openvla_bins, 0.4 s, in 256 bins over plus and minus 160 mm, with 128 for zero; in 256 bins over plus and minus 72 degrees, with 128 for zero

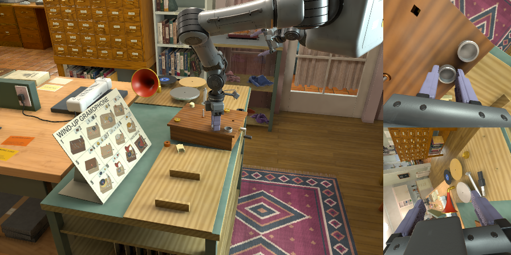R 332 -419 1682, -63 12 77, 40 90 19, 94. L 103 -8 1437, 1 88 48, 12 47 -87, 34. Base. Camera 798, -1 -87 -49

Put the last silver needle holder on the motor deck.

128 128 128 128 128 128 255 128 128 128 128 128 128 126 128 128 128
